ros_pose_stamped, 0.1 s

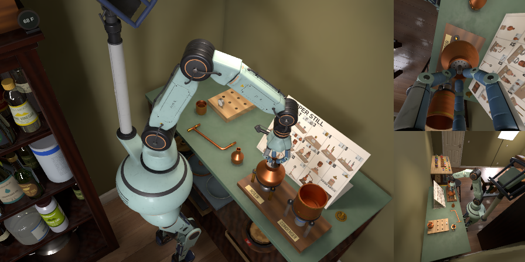R 317 -318 1091, -1 -1 -100, 98 -18 0, 17, tips 0 -16 146, 14 8 146, -15 8 147. Base. Camera -386 -792 2157, 38 54 -75, 82 -57 0
pose: {position: {x: 0.3170, y: -0.3183, z: 1.0914}, orientation: {x: 0.768, y: 0.641, z: -0.007, w: 0.004}}
gripper: {position: 0.0168}
thumb: {thumb_x: 0.0000, thumb_y: -0.0162, thumb_z: 0.1462}
index: {index_x: 0.0142, index_y: 0.0082, index_z: 0.1464}
middle: {middle_x: -0.0145, middle_y: 0.0080, middle_z: 0.1465}
base: {forward: 0.0000, left: 0.0000, turn_left: 0.000}

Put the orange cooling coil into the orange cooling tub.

pose: {position: {x: 0.3204, y: -0.3133, z: 1.0964}, orientation: {x: 0.768, y: 0.641, z: -0.007, w: 0.004}}
gripper: {position: 0.0425}
thumb: {thumb_x: 0.0000, thumb_y: -0.0332, thumb_z: 0.1462}
index: {index_x: 0.0282, index_y: 0.0162, index_z: 0.1464}
middle: {middle_x: -0.0285, middle_y: 0.0170, middle_z: 0.1465}
base: {forward: -0.0001, left: 0.0000, turn_left: 0.000}
